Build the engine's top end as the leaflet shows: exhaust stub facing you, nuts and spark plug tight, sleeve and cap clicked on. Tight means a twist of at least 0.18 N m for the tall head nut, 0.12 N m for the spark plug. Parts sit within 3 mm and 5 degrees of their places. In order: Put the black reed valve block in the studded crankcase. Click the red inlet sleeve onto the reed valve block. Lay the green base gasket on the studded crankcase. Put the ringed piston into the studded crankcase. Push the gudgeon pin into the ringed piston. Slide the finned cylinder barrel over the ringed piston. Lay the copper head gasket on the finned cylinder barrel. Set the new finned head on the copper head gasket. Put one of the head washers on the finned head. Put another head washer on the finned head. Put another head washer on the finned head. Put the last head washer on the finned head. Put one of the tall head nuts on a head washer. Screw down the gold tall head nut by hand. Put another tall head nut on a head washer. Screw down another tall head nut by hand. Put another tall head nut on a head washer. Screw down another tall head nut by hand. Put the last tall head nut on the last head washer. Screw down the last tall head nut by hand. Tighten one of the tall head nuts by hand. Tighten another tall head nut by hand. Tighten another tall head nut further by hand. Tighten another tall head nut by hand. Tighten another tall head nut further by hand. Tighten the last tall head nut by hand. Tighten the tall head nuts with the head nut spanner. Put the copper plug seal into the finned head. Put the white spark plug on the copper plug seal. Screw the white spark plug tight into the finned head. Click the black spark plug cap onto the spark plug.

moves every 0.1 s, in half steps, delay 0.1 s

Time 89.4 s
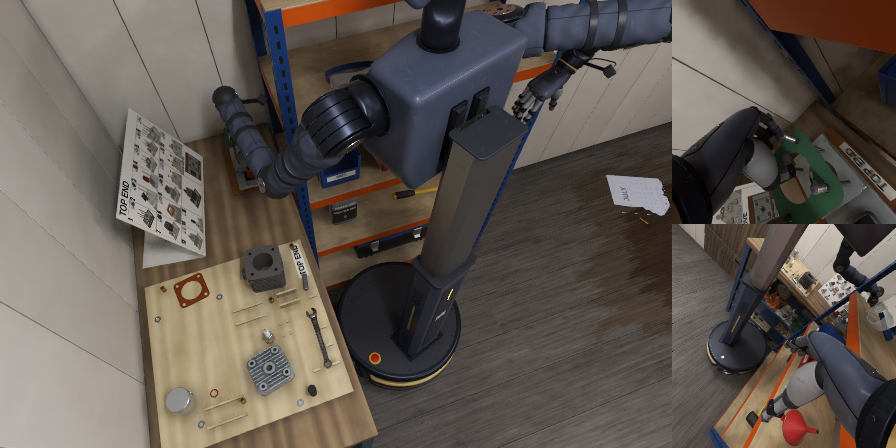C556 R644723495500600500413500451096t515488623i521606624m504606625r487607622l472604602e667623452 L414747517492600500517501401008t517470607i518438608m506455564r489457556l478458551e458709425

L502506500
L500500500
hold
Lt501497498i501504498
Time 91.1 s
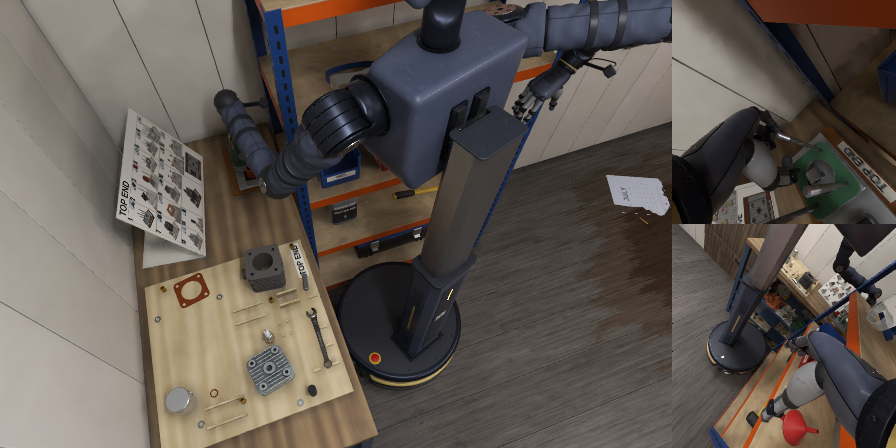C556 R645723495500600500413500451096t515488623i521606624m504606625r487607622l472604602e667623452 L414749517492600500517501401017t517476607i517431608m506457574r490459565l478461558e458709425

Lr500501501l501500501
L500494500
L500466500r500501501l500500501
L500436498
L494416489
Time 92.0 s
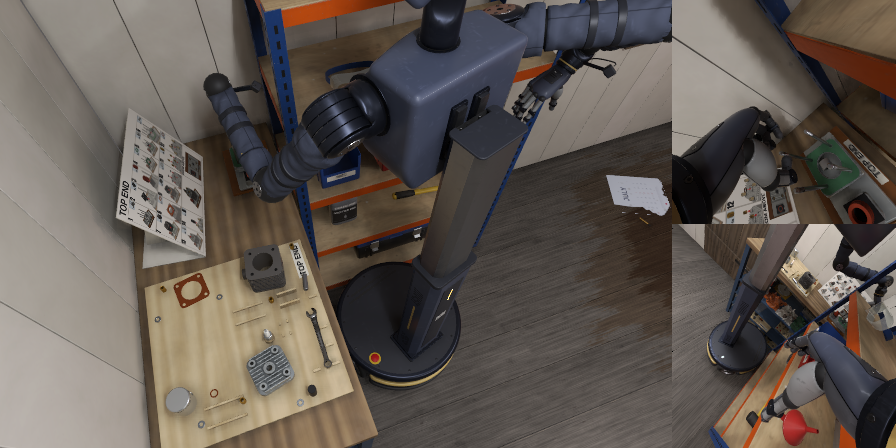C556 R645723495500600500413500451096t515488623i521606624m504606625r487607622l472604602e667623452 L413731508494600500524501403017t517476607i517431608m506456574r490460566l478461560e455708421

L497512392502466489500
L497514398504464489500
L496516403504464489500
L494516407504464491500
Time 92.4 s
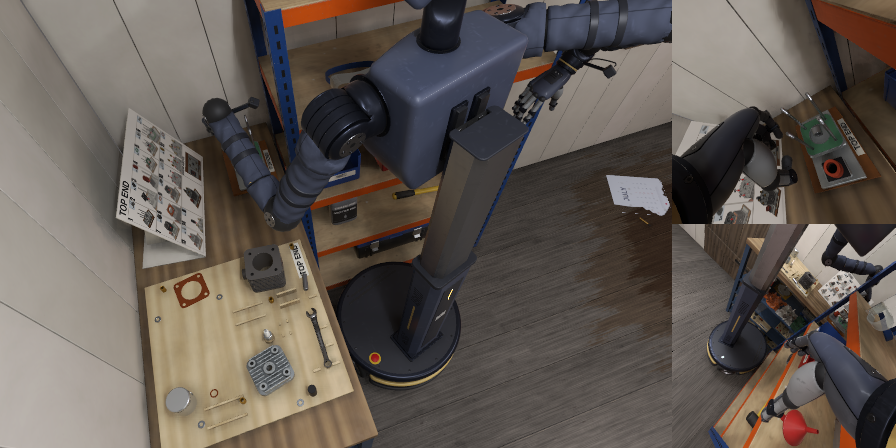C556 R645723495500600500413500451096t515488623i521606624m504606625r487607622l472604602e667623452 L413733485502600503548502412017t517476607i517431608m506456574r490460566l478461560e463715404

L493516411504464491500
L494516413504464491500
L494514413505464493500
L494514415507464492500
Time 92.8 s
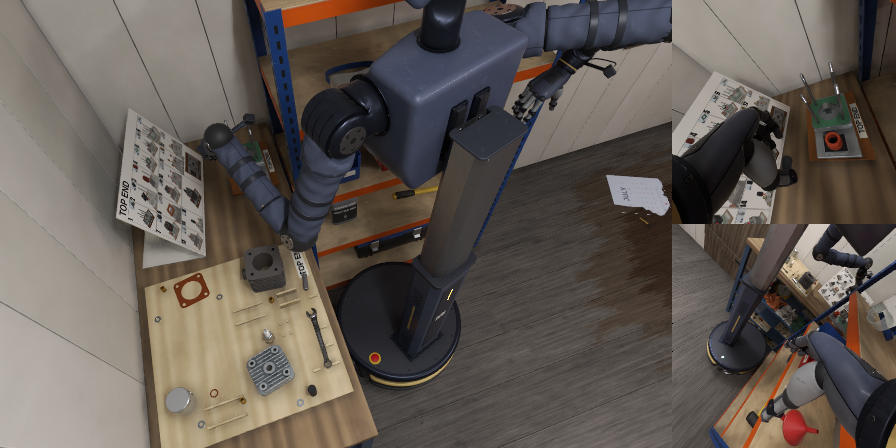C556 R645723495500600500413500451096t515488623i521606624m504606625r487607622l472604602e667623452 L412736466507599508570501428017t517476607i517431608m506456574r490460566l478461560e473718391

L493514418507464492500e556508467
L493516422507466494500
L493516422507466494500
L493514422507464494500e542494456
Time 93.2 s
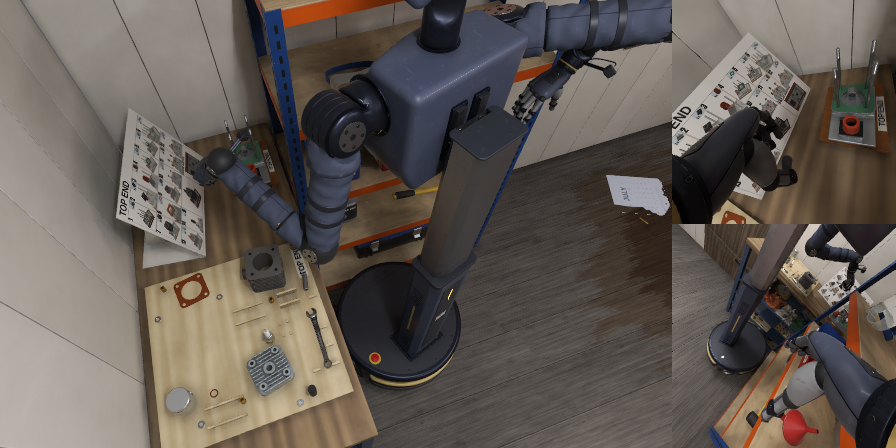C556 R645723495500600500413500451096t515488623i521606624m504606625r487607622l472604602e667623452 L411739448509598517586501449017t517476607i517431608m506456574r490460566l478461560e485720383

L492514422509464496500e538488449
L492514422509464496500e535484443
L494514424509464496500e537484451
L492512426508464498500e535482454
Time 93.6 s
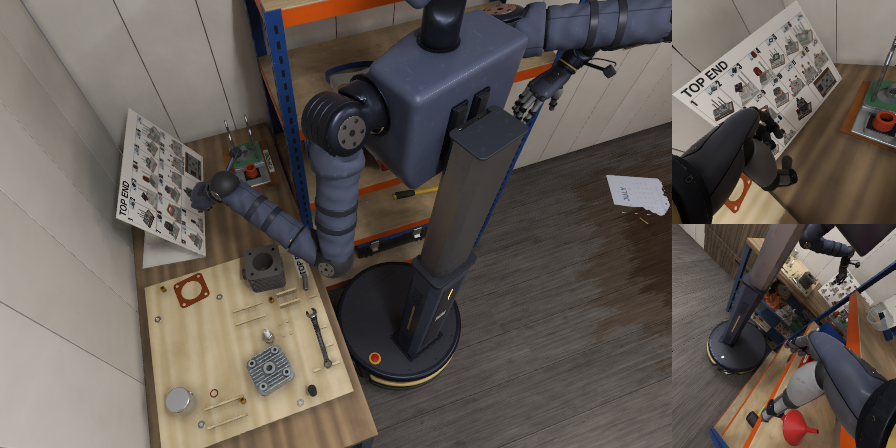C556 R645723495500600500413500451096t515488623i521606624m504606625r487607622l472604602e667623452 L409742431506596526597500475017t517476607i517431608m506456574r490460566l478461560e494718373

L493512428510464498500e532476450
L492512426510466500500e530472447
L494514426510466500500e531474453
L494514426510464500500e534480466
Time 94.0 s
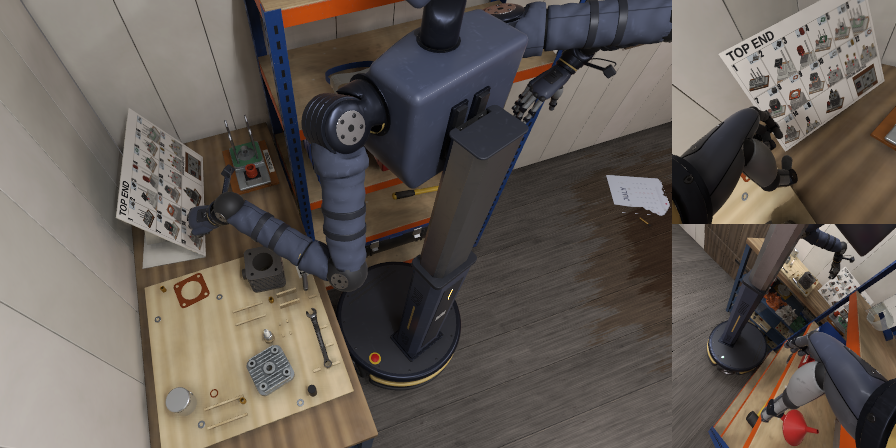C556 R645723495500600500413500451096t515488623i521606624m504606625r487607622l472604602e667623452 L408744416499594534600501501017t517476607i517431608m506456574r490460566l478461560e502713362

L493512428509464502500e533480472
L493512428509464502500e528476469
L495512428511464502500e524474468
L495512428511464502500e523476473
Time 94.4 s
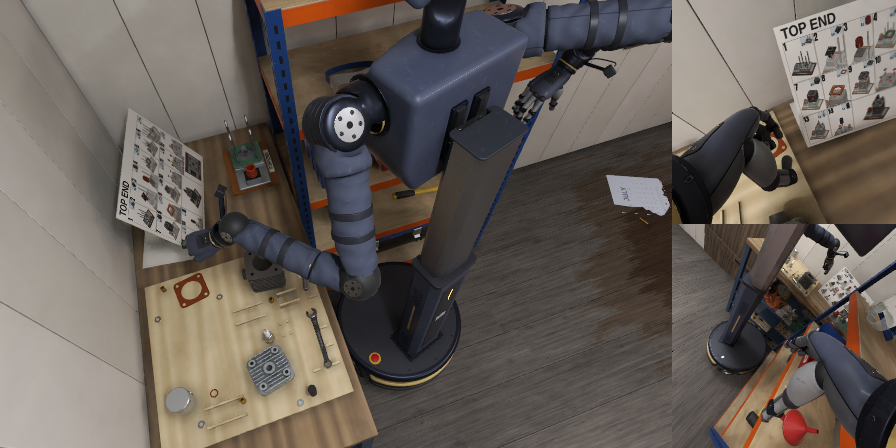C556 R645723495500600500413500451096t515488623i521606624m504606625r487607622l472604602e667623452 L406747400488591539596500528017t517476607i517431608m506456574r490460566l478461560e508708355

L493510428509464504500e522478477
L493510428509464506500e521480481
L495510429509464506500e524492497
L495508429508464507500
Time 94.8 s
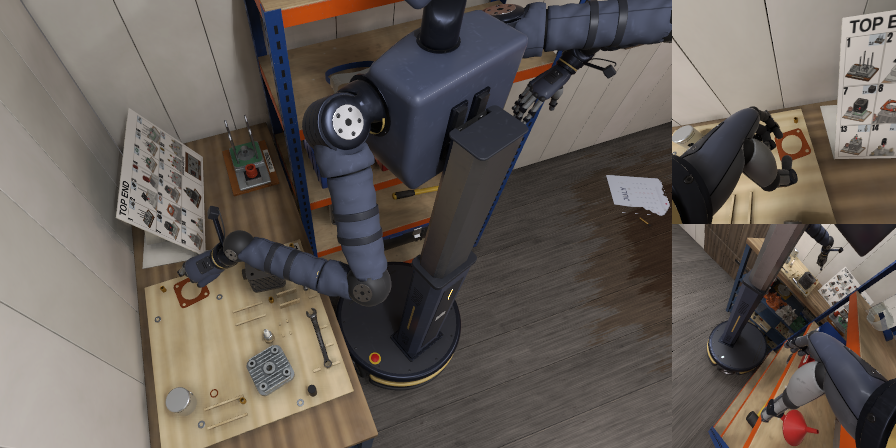C556 R645723495500600500413500451096t515488623i521606624m504606625r487607622l472604602e667623452 L404749384474587541585500553017t517476607i517431608m506456574r490460566l478461560e513703349

L495508428508464507500
L495508428508464507500
L495508428508464507500
L494508426506466509500
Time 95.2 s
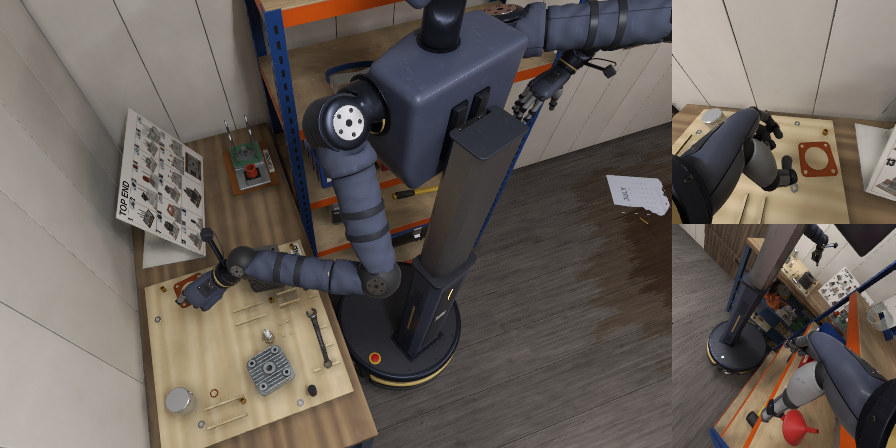C556 R645723495500600500413500451096t515488623i521606624m504606625r487607622l472604602e667623452 L403750368459583537568500574017t517476607i517431608m506456574r490460566l478461560e519705355

L496508423506466509500
L496506423506464509500
L496504425504464511500
L498502423504464511500e491520535
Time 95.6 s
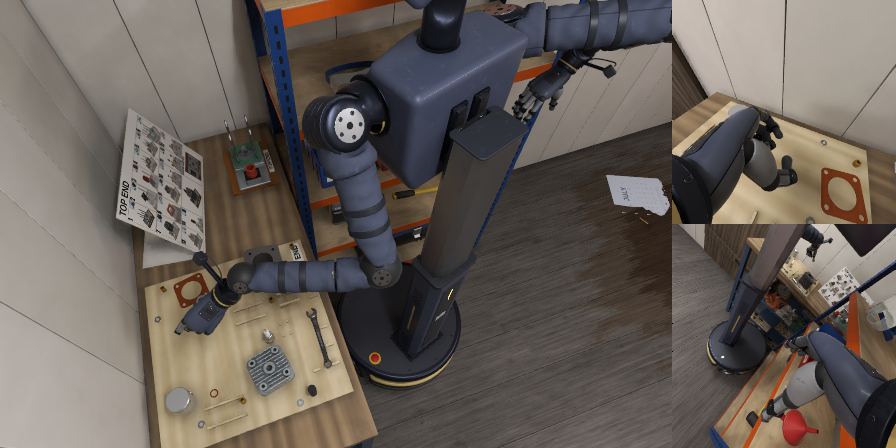C556 R645723495500600500413500451096t515488623i521606624m504606625r487607622l472604602e667623452 L402751351445578529546500589017t517476607i517431608m506456574r490460566l478461560e520710363

L497502419504464511500e486518530
L496502415503464512500e478520529
L498502413503464512500
L501500410503464512500
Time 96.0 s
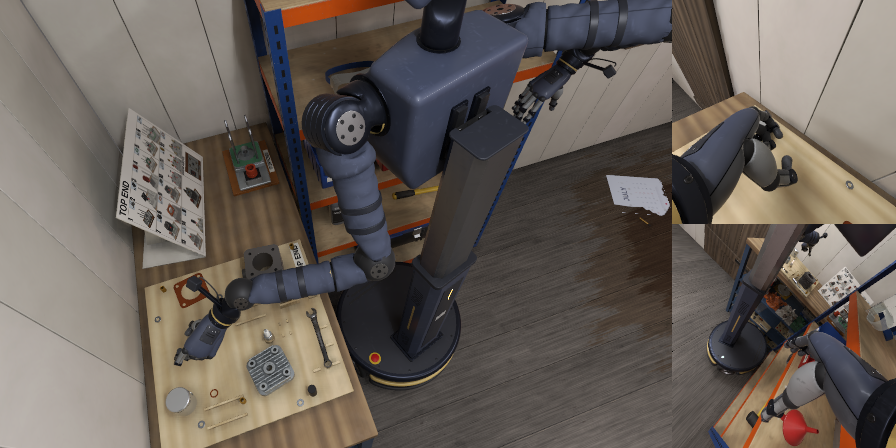C556 R645723495500600500413500451096t515488623i521606624m504606625r487607622l472604602e667623452 L401752332432572515521500598017t517476607i517431608m506456574r490460566l478461560e518714369

L503500409501466512500
L505502417500468510500
L505506427500470508500
L503512448499476506500
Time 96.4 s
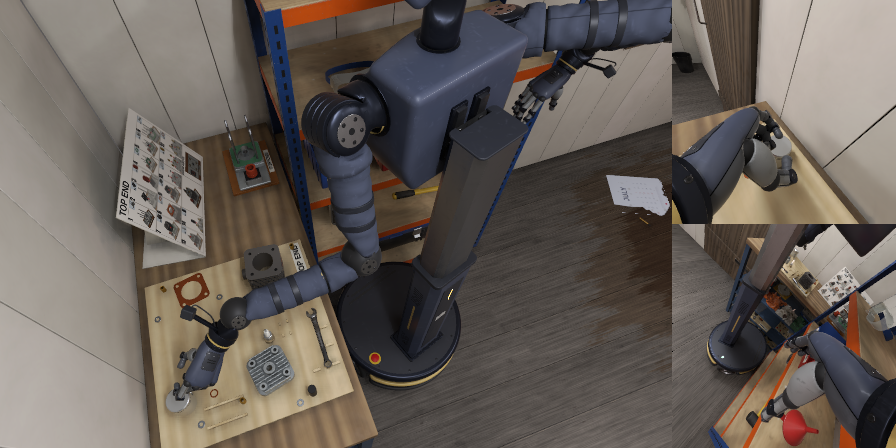C556 R645723495500600500413500451096t515488623i521606624m504606625r487607622l472604602e667623452 L402752313425566498497499600017t517476607i517431608m506456574r490460566l478461560e510717374

L502518471499482504500
L501512487498488502500
hold
L500500500
